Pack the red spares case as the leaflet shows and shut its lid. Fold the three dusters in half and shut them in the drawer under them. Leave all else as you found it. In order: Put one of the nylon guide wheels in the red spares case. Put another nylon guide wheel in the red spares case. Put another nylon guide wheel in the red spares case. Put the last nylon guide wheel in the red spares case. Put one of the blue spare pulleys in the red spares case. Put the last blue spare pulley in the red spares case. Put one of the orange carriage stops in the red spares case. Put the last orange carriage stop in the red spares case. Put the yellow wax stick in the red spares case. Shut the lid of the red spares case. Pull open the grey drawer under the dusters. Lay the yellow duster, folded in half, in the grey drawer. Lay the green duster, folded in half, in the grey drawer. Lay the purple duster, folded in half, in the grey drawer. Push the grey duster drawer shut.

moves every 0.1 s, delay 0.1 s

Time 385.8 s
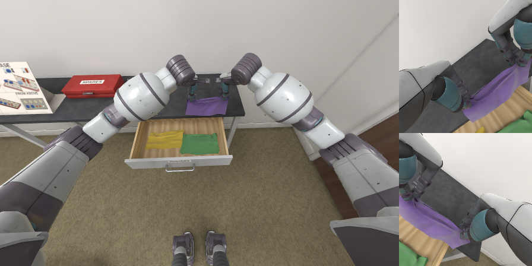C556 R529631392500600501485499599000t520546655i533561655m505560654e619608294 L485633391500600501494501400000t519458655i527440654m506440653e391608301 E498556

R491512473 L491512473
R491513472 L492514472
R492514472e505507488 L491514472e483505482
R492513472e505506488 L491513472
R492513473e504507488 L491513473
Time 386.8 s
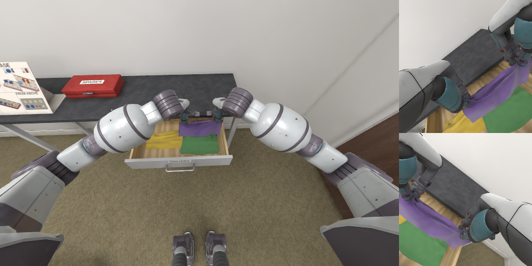C556 R520646362500600501485499599000t520546655i533561655m505560654e623617280 L476647361500600501494501400000t519458655i527440654m506440653e374616280 E498556

R498520477 L498520476
R500522477 L499522477
R500522477 L500522477
R500520479 L500520479
R499518482 L500518481
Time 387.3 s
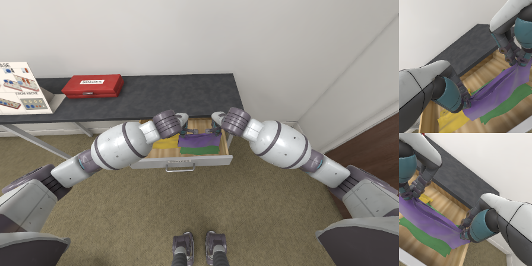C556 R519657350500600501485499599000t520546655i533561655m505560654e625622271 L475658348500600500494500400000t519458655i527440654m506440653e371620271 E498556

R500514486 L500514486e495502490
R500510489 L500511490
R500506493 L500506494
hold
L500500500
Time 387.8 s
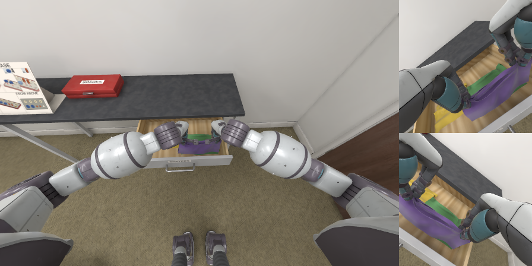C556 R519662345500600501485499599000t520546655i533561655m505560654e627623266 L475663343500600500494500400000t519458655i527440654m506440653e370621267 E498556

R500500501
hold
hold
hold
hold
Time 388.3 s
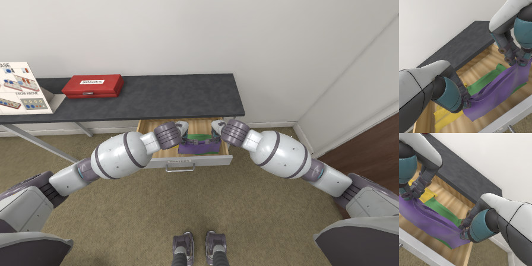C556 R519662345500600501485499599000t520546655i533561655m505560654e626623267 L475663344500600500494500400000t519458655i527440654m506440653e370621267 E498556

hold
hold
hold
hold
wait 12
R500502498 L500502498
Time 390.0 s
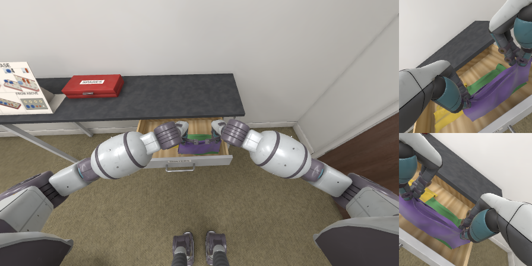C556 R519662345500600501485499599000t520546655i533561655m505560654e626623267 L475663344500600500494500400000t519458655i527440654m506440653e370621267 E498556

R501504495e503498498 L500504496
R501506493e504499496 L501506493
R501507492e503501494 L502508492
R501512492e502503493 L501512493
R501515495e501503493 L500515496
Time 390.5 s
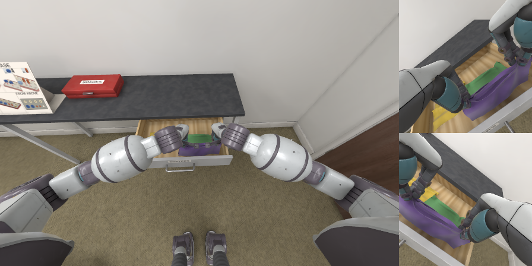C556 R520665341500600501485499599000t520546655i533561655m505560654e628623264 L476667340500600500494500400000t519458655i527440654m506440653e370623265 E498556

R500516502e499503496 L500517499
R499513507 L501516502500500499500
R500511512 L500513507
R500509515 L499510513
R500508516 L499508516
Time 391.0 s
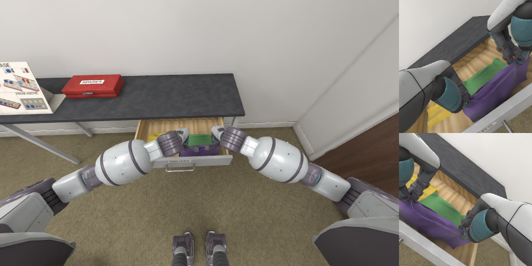C556 R520672346500600501485500599000t520546655i533561655m505560654e626625264 L476675343500600500494500400000t519458655i527440654m506440653e371625263 E498556

R499508516 L500509516
R499509516 L499508516
R499510515 L500508515
R500510515 L500509515e504499507
R500510515 L500510515
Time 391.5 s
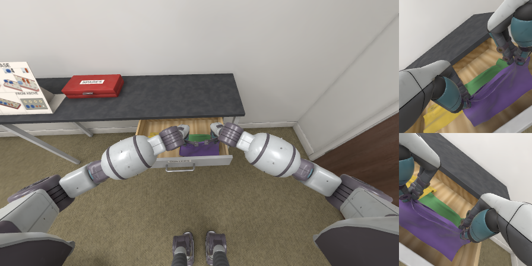C556 R519677354500600500485500599000t520546655i533561655m505560654e623626267 L476679351500600500494500400000t519458655i527440654m506440653e374625266 E498556

R499510514 L499510515
R499511514 L499510515
R500510515e495500507 L499509515
R500510515e496500507 L499510515
R499511514e494502505 L500511514
